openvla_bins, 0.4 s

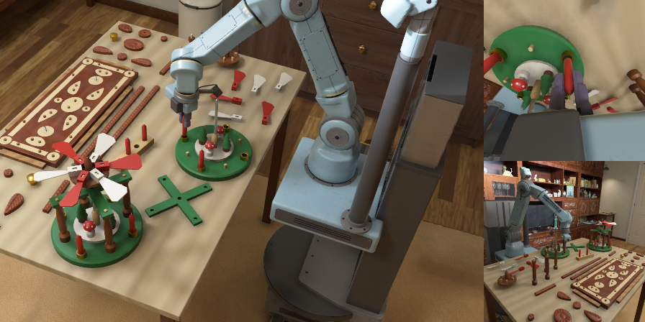R -158 -111 1645, -8 72 69, -63 -57 52, 12. Base. Camera 1163, 8 -72 -69

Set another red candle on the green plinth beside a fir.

128 132 132 129 129 127 0 128 128 128
